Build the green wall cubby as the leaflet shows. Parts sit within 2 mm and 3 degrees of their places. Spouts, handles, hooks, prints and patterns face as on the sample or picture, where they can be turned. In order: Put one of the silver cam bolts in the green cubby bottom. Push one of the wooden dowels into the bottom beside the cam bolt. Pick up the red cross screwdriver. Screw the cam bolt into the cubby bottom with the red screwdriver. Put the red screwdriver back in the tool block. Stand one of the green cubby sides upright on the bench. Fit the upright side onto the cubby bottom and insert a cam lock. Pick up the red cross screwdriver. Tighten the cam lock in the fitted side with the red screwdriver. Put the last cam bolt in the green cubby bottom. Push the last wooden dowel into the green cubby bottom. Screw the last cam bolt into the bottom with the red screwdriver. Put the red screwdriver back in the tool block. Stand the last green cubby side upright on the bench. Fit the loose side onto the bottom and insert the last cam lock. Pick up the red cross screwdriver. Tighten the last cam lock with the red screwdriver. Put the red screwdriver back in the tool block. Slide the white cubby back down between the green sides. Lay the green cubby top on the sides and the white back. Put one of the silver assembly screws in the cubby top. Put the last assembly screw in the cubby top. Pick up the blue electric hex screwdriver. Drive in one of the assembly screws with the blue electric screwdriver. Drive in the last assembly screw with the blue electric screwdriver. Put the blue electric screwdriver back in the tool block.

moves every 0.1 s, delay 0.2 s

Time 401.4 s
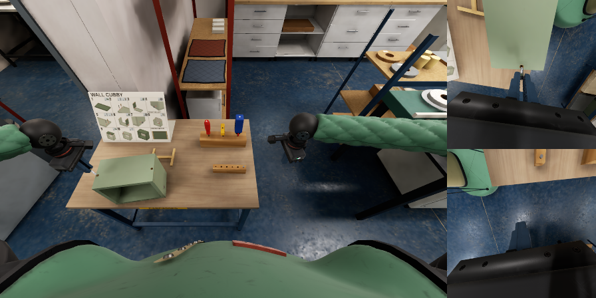C555 R563656343500600500488500599000e676573295 L364651335500600500496500400008e301547237 E500554

L501498499
hold
hold
hold
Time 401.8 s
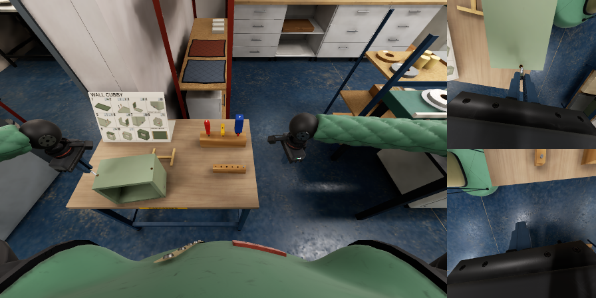C555 R563656344500600500488500599000e676573295 L364651335500600500496500400008e301547237 E500554

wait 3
L502498499
L503497499
hold
hold
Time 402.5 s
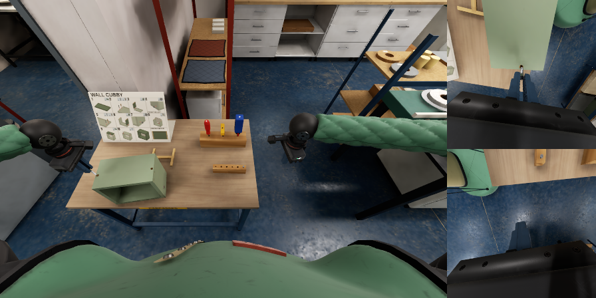C555 R563656344500600500488500599000e676573295 L365651335500600500496500400008e301547237 E500554

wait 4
L500500499
L499501499
L499504500
L499505500
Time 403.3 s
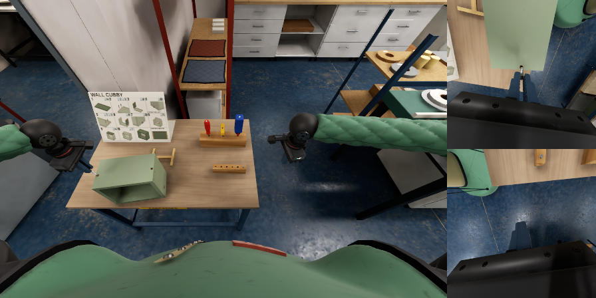C555 R563656344500600500488500599000e676573295 L364652335500600500496500400008e301547237 E500554

L500506499
L501507498
L501509499
L501509499501503500500
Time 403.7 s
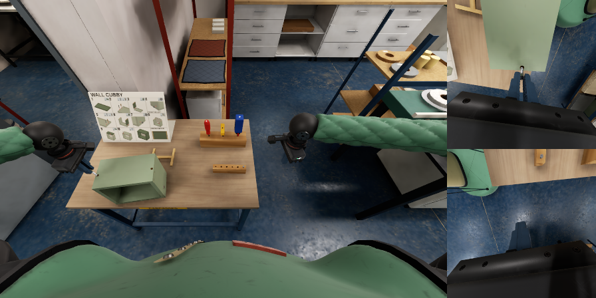C555 R563656344500600500488500599000e676573295 L364655335500600500496500400008e301548239 E500554

L501506500501517500500
L501503500500532501500
L501501500500544501500
L502501500500548500500
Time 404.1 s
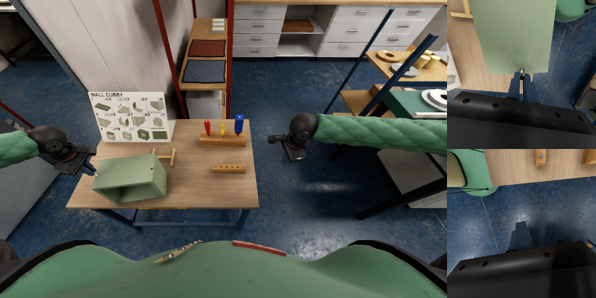C555 R563656344500600500488500599000e676573295 L364658336500600500479500402008e301549240 E500554

L501501500500543500500
L500501500500532500500
L500501499500520500500
L501500499500510500500
